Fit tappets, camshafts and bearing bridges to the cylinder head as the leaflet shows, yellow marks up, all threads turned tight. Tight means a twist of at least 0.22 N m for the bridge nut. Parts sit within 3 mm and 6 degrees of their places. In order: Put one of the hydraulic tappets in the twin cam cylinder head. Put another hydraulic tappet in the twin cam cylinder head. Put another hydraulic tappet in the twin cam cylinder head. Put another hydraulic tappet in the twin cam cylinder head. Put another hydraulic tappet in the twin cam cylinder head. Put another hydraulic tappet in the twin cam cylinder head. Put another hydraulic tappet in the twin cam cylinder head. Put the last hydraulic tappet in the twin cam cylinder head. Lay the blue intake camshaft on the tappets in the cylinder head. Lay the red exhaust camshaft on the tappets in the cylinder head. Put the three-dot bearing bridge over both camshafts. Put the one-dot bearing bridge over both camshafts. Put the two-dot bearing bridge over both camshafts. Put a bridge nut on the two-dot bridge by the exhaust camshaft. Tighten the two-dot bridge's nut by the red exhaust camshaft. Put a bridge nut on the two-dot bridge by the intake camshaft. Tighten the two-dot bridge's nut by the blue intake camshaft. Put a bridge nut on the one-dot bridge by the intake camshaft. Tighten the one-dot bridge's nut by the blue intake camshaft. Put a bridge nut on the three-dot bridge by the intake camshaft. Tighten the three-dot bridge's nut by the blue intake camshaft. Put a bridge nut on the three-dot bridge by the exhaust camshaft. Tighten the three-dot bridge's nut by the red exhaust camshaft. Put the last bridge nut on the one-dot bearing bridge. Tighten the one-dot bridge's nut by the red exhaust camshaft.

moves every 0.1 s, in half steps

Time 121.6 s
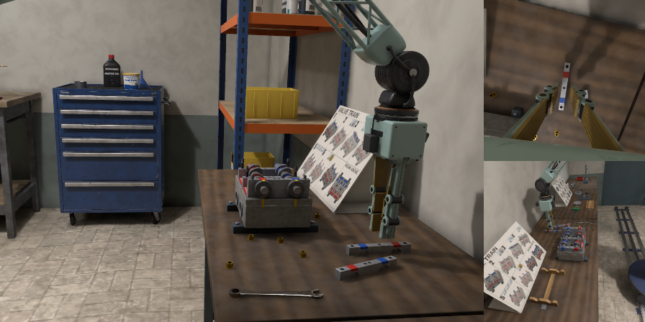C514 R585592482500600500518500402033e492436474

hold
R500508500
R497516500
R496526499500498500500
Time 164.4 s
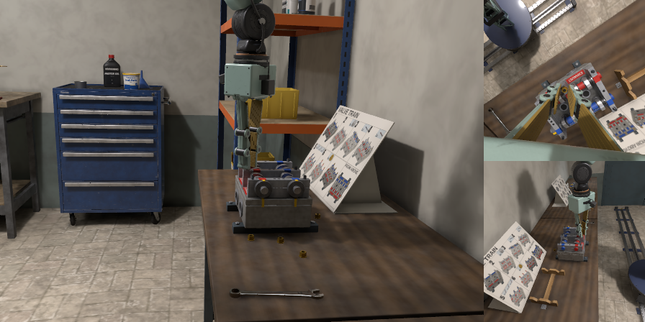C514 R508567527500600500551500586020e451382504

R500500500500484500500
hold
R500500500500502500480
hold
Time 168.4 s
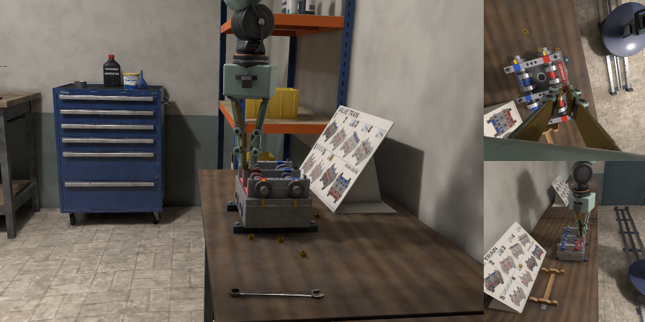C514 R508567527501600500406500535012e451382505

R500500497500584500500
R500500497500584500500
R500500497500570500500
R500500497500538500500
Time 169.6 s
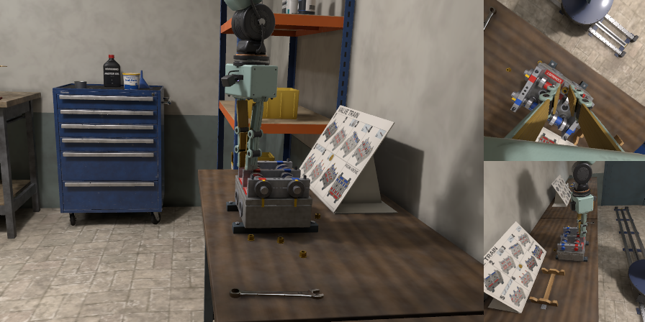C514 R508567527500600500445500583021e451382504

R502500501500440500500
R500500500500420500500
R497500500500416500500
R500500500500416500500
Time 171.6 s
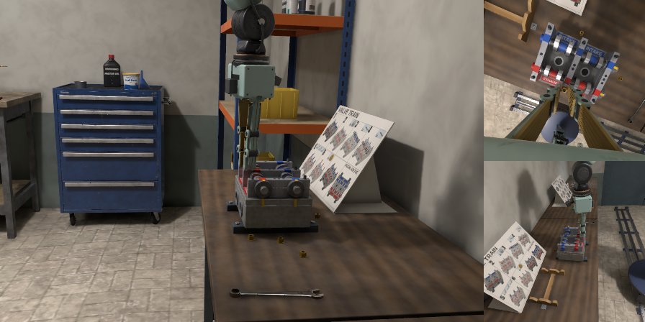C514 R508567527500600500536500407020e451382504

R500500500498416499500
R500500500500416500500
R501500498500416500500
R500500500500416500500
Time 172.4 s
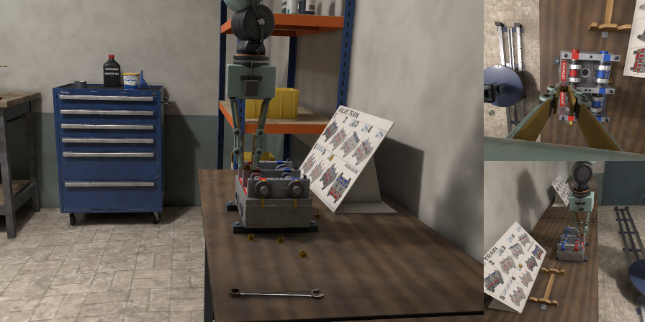C514 R508567527500600500600500503020e451382505

R500500500500416500500
R500500500500416500500
R500498500500418500500
R500500500500418500500
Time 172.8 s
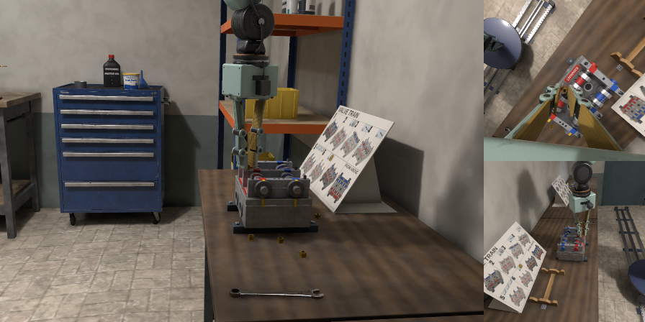C514 R508567527500600500575500567021e451382504

R500502500500422500500
R500500500500450500500
hold
hold
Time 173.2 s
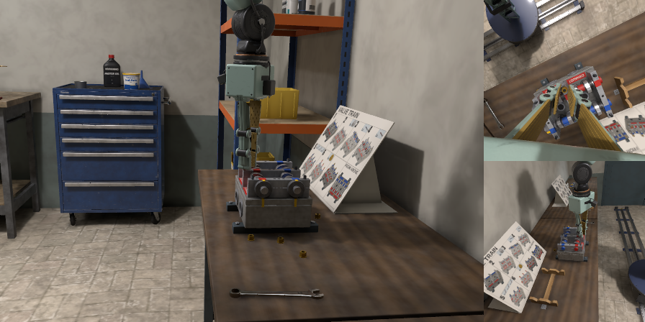C514 R508567527500600500544500590021e451382504

R500500500500502500480
hold
hold
hold
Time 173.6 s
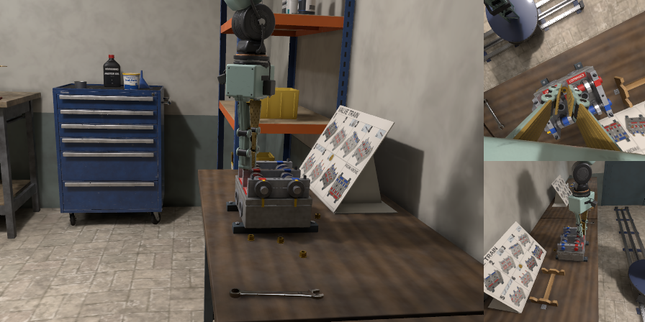C514 R509567527500600500545500589013e451382504

hold
hold
R498500499500506500500
R498500499500534500500
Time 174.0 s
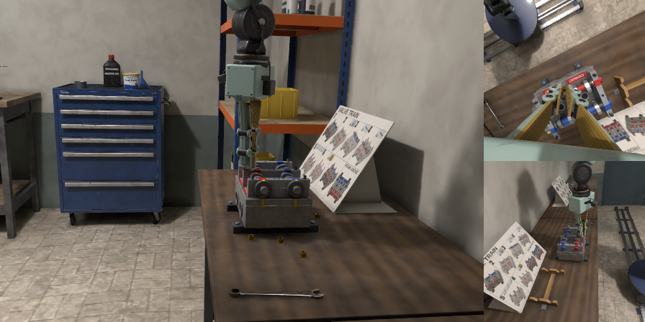C514 R509567527500600500547500588012e451382504

R498500499500564500500
R498500499500582500500
R500500500500584500500
R500500500500584500500
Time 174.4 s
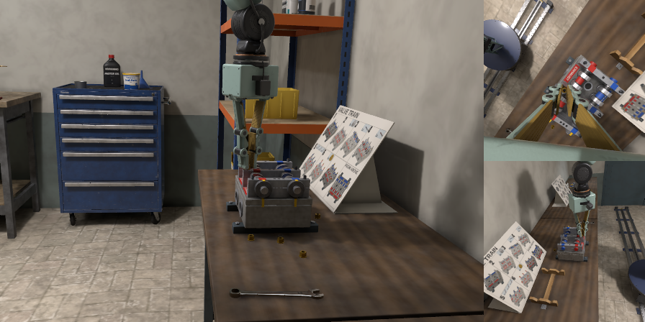C514 R508567527500600500585500552012e451382505

R500500500500584500500
R500500500500584500500
R500500500500584500500
R501500498500584500500
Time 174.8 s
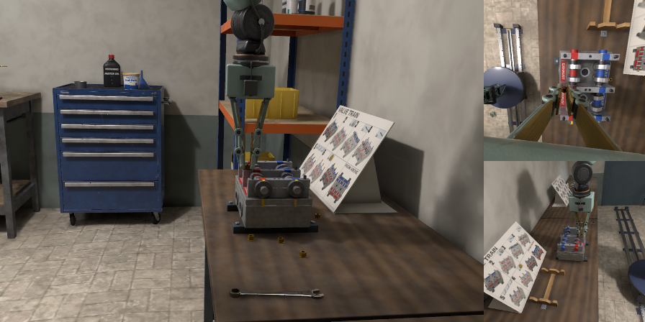C514 R508567527500600500600500493012e451382505

R501500498500582500500
R501500498500582500500
R500500500500584500500
R500500500500584500500
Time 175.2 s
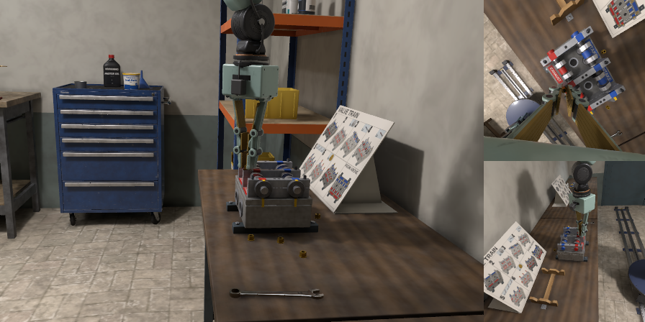C514 R508567527500600500577500436012e451382505

R501500498500584500500
R501500498501584498500
R501500498501584498500
R501500498500584500500
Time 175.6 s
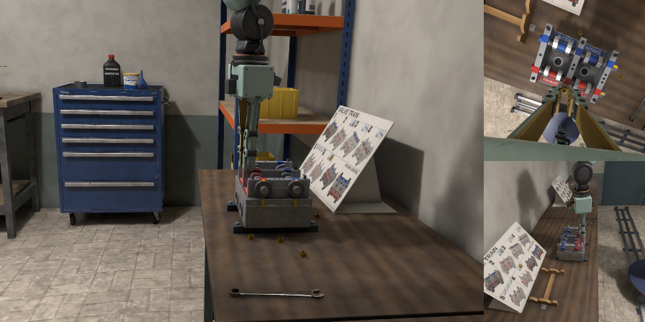C514 R508567527501600500526500403012e451382505

R501500498500584500500
R501500498500582500500
R501500498500582500500
R501500498500584500500
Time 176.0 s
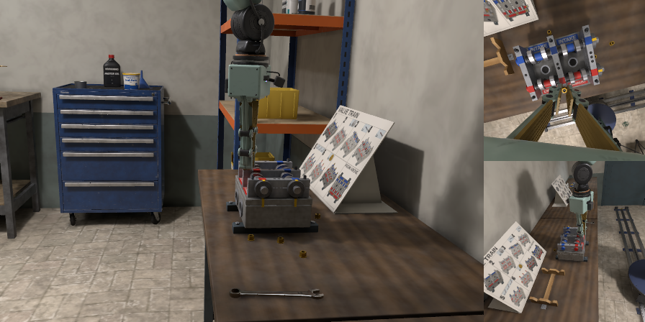C514 R508568527500600500465500406012e451382505

R501500498500584500500
R501500498501584498500
R501500498500582500500
R501500498500584500500
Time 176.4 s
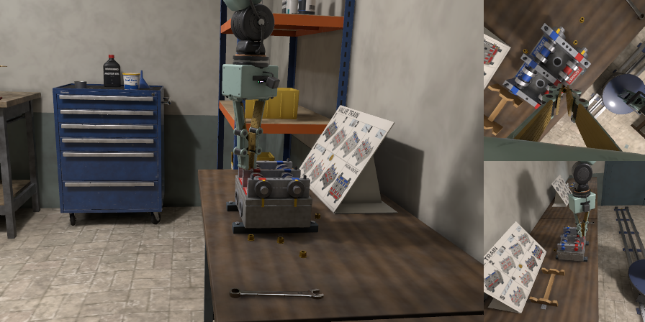C514 R508568528500600500417500444012e451382505

R501500498500584500500
R500500497501584498500
R500500497500584500500
R500500497500584500500
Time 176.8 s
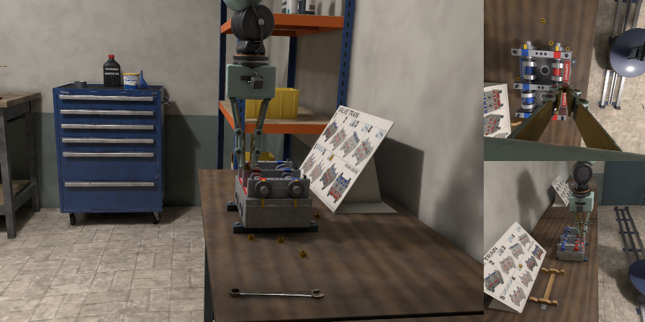C514 R508568528500600500400501495012e451382505

R500500497500582500500
R500500497500582500500
R500500497500584500500
R500500497500584500500
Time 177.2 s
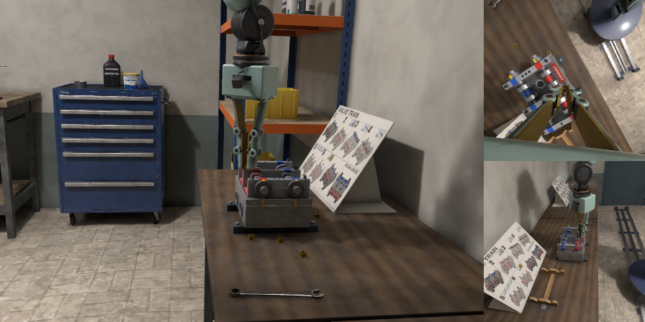C514 R508568527501600500420500560012e451382505

R500500497500572500500
R500500497500542500500
hold
hold
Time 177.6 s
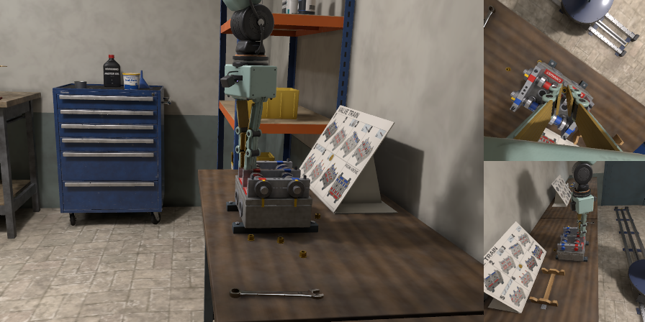C514 R508568527501600500445500584012e451382505

R500500497499500502510
R500500497499500502508
hold
hold
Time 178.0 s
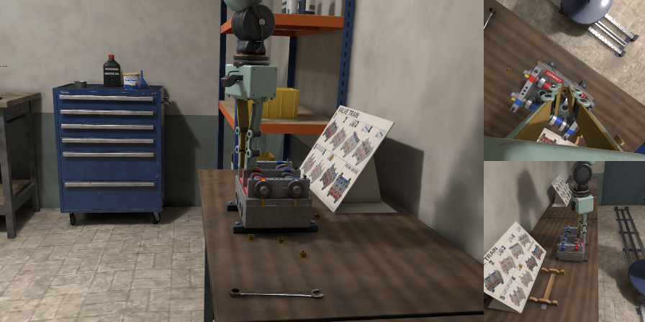C514 R508568527500600500446500584017e452382505

R500500500500498500500
R500500500500474500500
R500500500500442500500
R500500500500422500500
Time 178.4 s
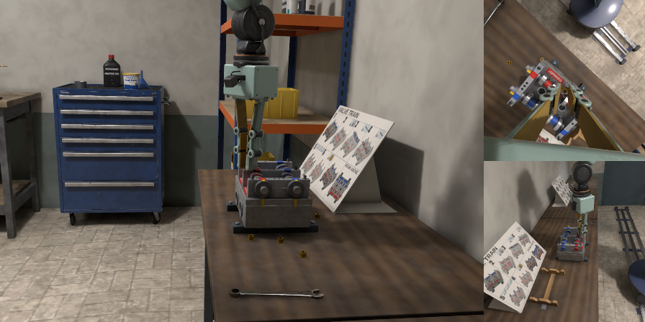C514 R508568527500600500430500571020e452382505

R500500500500416500500
R500500500500414500500
R500500500500416500500
R500500500500416500500
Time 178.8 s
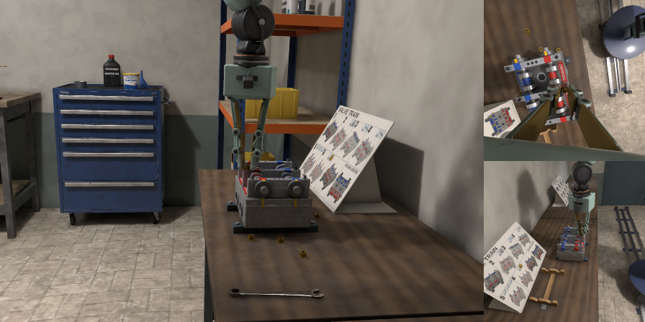C514 R508568527500600500401500517020e451382505

R500500500500416500500
R500500500500418500500
R500500500500418500500
R500500500500416500500
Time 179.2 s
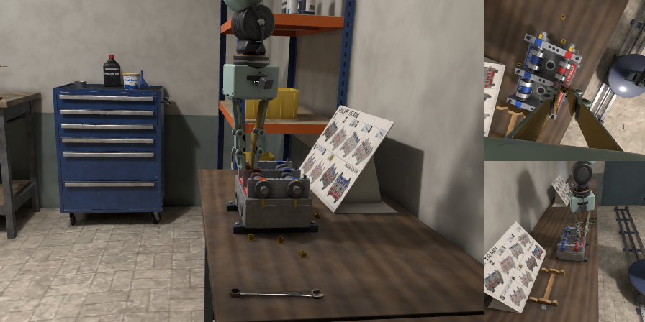C514 R508568527500600500407500464020e451382505

R500500500500416500500
R500500500500416500500
R500500500500416500500
R500500500500418500500
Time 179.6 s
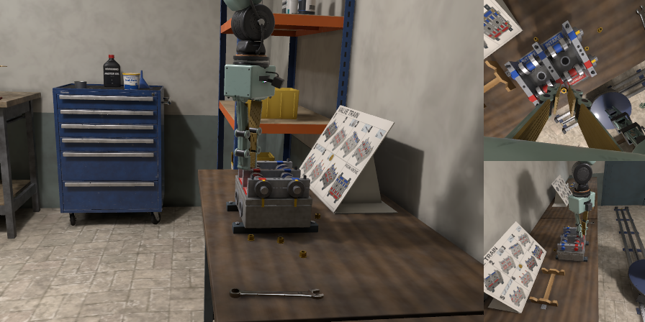C514 R508568527500600500452500412020e451382504

R500500500500418500500
R500500500498416499500
R500500500498416499500
R500500500500416500500
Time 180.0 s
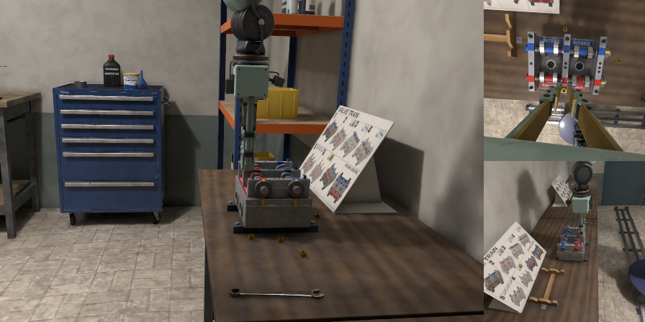C514 R508568527501600500512500401020e451382505

R500500500500416500500
R500500500500418500500
R499500502500418500500
R500500500500416500500
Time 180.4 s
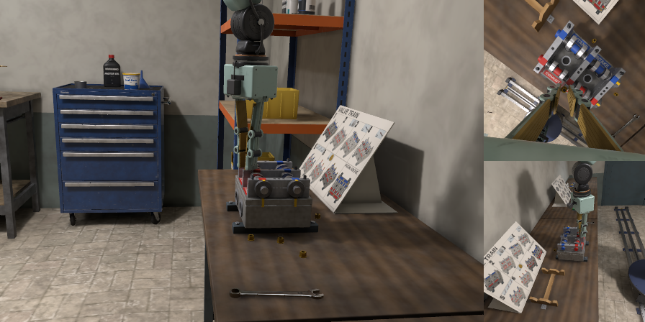C514 R508568527501600500561500421020e451382505

R500500500500416500500
R500500500500416500500
R500500500498416499500
R500500500498418499500
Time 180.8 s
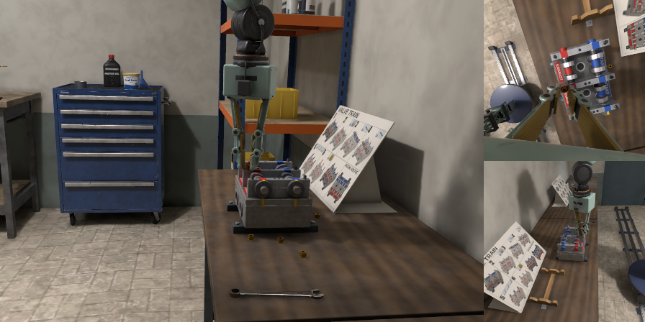C514 R508568527501600500598500480020e451382505

R500500500500442500500
R501500498500474500500
hold
R499500502500502500480
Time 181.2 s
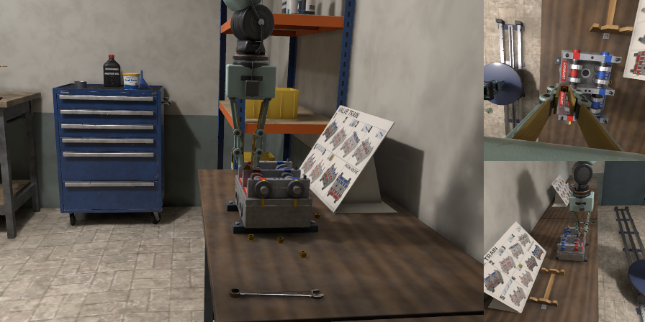C514 R508568527501600500600499507021e451382505

hold
hold
hold
hold
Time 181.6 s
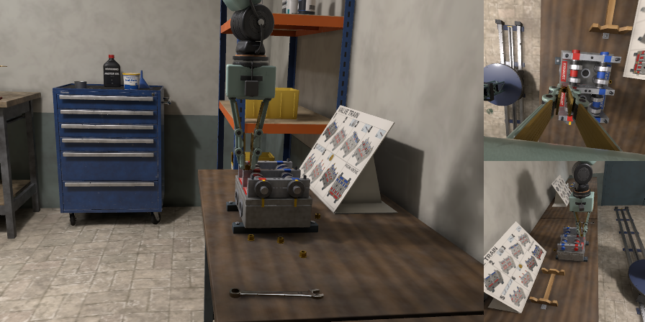C514 R508568527501600500600499506012e451382505

R500500500500524500500
R500500500500556500500
R500500500500576500500
R500500500500582500500
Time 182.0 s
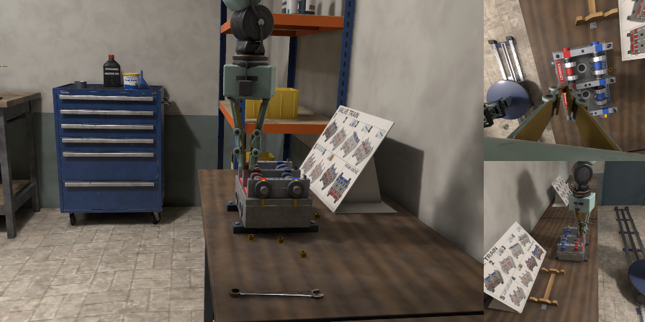C514 R508568527501600500596499472012e451382505

R500500500502582501500
R501500498502580501500
R501500498500580500500
R501500498500582500500
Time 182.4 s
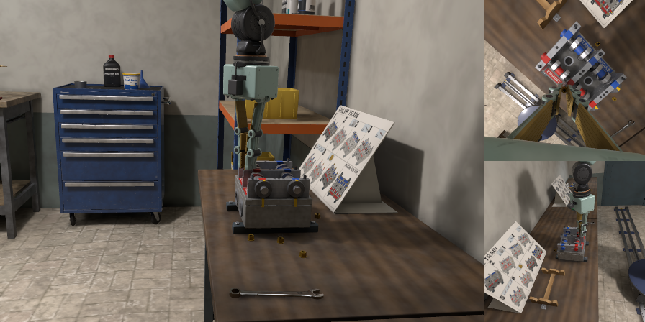C514 R508568527500600500563500422012e451382505

R500500500500582500500
R501500498500582500500
R501500498500582500500
R501500498500582500500
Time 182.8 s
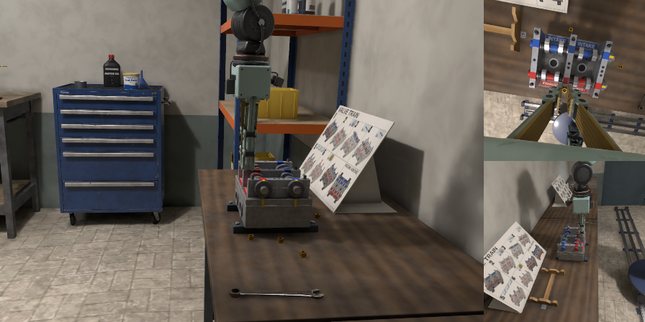C514 R508568527500600500507500400012e452382505

R501500498500580500500
R501500498500580500500
R501500498500582500500
R501500498500582500500
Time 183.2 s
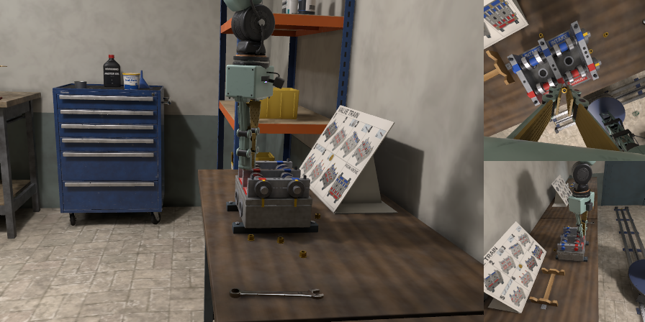C514 R508568528500600500450500414012e452382505

R501500498500582500500
R501500498500582500500
R501500498500580500500
R500504497500566500500
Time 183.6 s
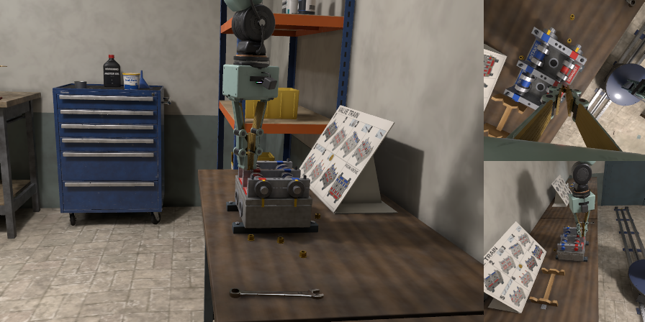C514 R508568528500600500409500457012e452382505

R500506497498550499500
R500510497498540499500
R500514497500538500500
R500518497502536501500
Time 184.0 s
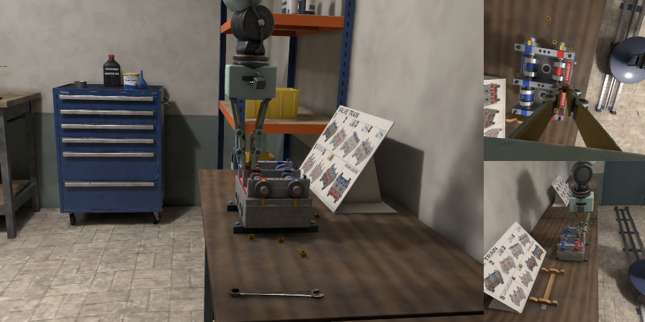C514 R508568528500600500401500490012e452382505

R500522497500536500500
R500522497497538500500
R500520497497538500500
R501520498500538500500
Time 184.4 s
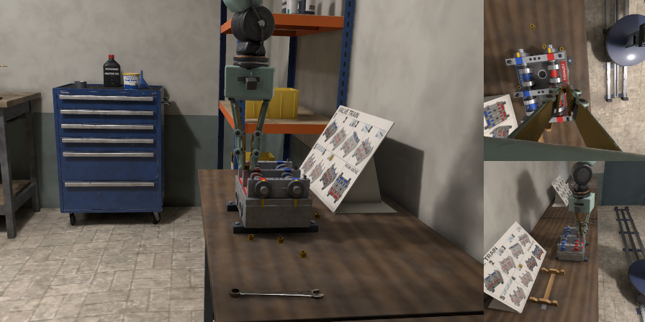C514 R508568527500600500401500517012e452383505

R500520497501540498500
R500520497500540500500
R501520498499540502500
R501520498499542502500
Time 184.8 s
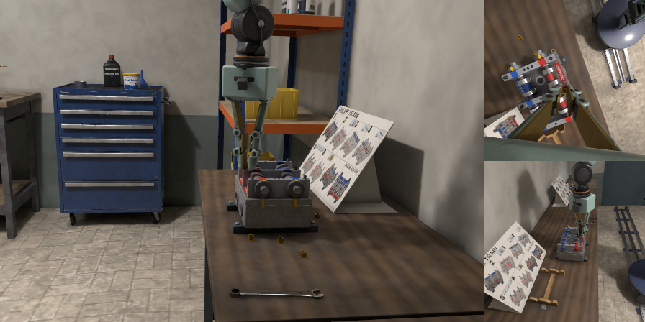C514 R508568527500600500410500543013e452383505

R501520498500542500500
R501520498500540497500
R501520498500540500500
R501520498499528502500
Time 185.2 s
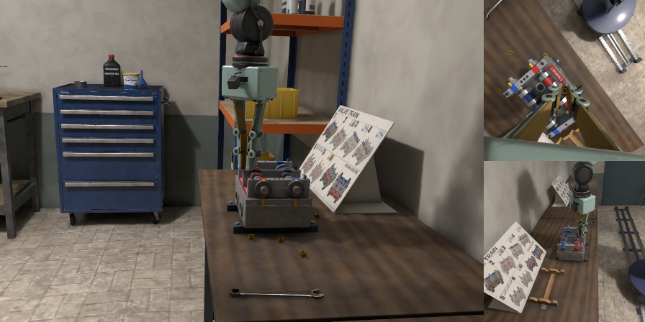C514 R508568527501600500426501567014e452383505

hold
hold
R500510497
R500502497500500500510
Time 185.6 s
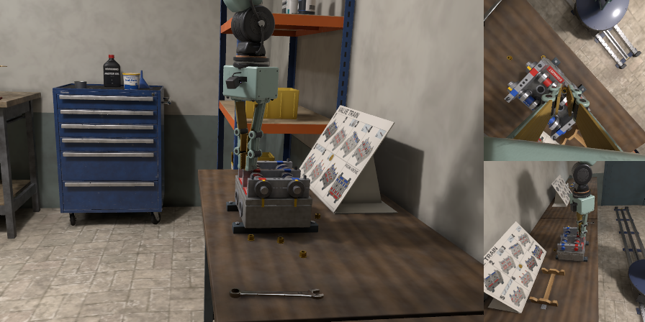C514 R508568527500600500429500571014e452383505

R500500497500500500509
hold
R500500500
hold
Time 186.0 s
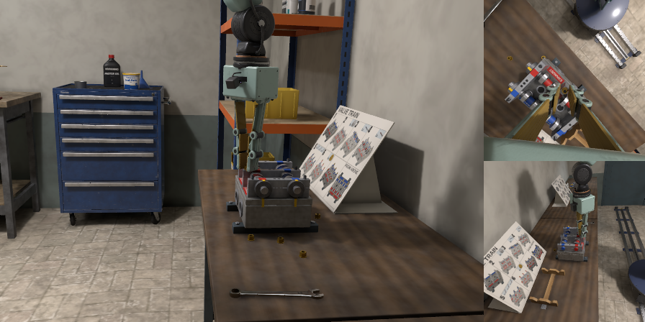C514 R508568527500600500430500571023e452382504

hold
hold
R500490500
R500478500500498500500
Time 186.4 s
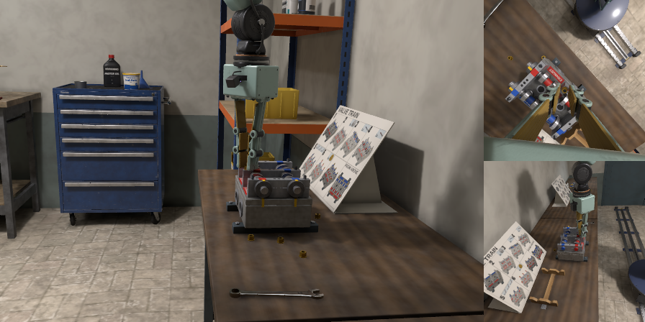C514 R508567527500600500429500571023e451382504

R502466497500490500500
R505464494500480500500
R505474489500462500500
R508490486500448500500
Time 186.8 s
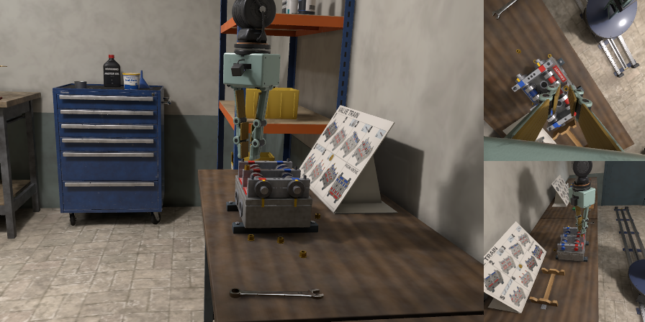C514 R509561525501600500416500555023e448378502

R511500481499436502500
R514500478499428502500
R514500478500426500500
R514502478498426499500
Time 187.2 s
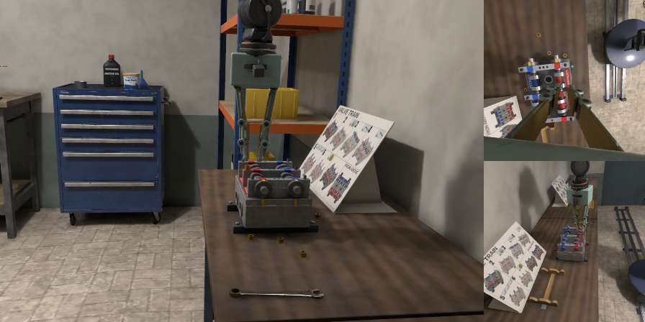C514 R512561521500600500400500506023e450378499

R511500478498424499500
R512500479500424500500
R514500478500426500500
R514500478500426500500
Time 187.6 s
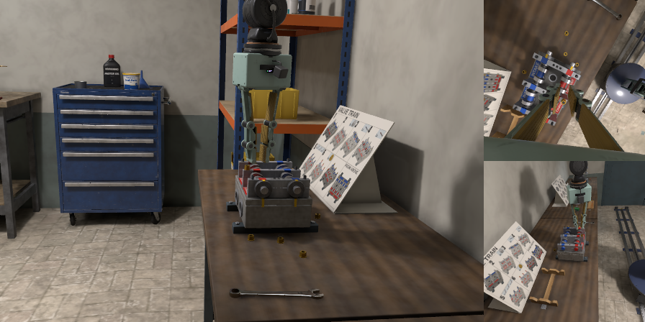C514 R515561516500600500412500452023e451379496

R511500478498426499500
R512500477498426499500
R512502479498426499500
R512500479500426500500
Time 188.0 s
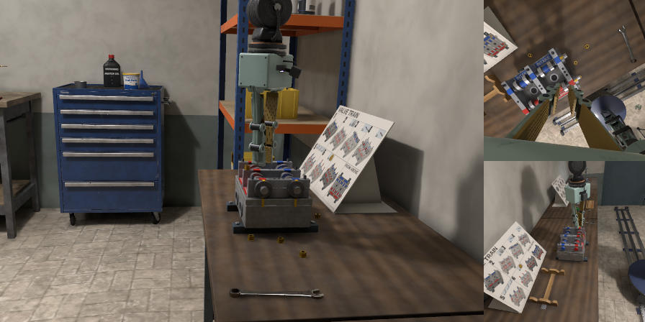C514 R517561512500600500451500413023e452379493

R512500479500426500500
R514500478500426500500
R514500478498426499500
R514500478498426499500
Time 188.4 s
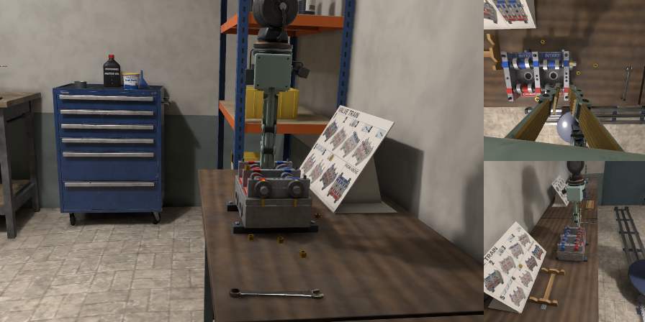C514 R520561507500600500504500400023e454380490

R514500478498424499500
R514500478500424500500
R511500478500426500500
R511500478500426500500
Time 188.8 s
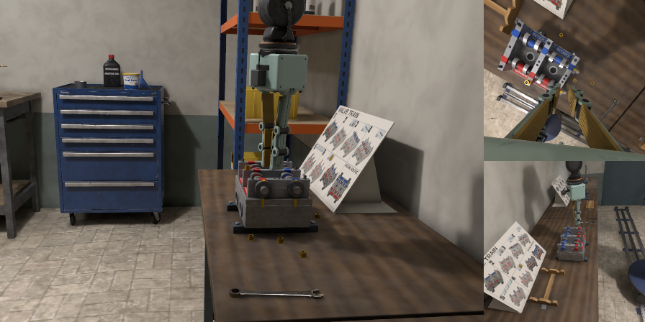C514 R523561502500600500556500417023e455380487

R511500478498426499500
R514500478498426499500
R514500478498426499500
R514500478500426500500
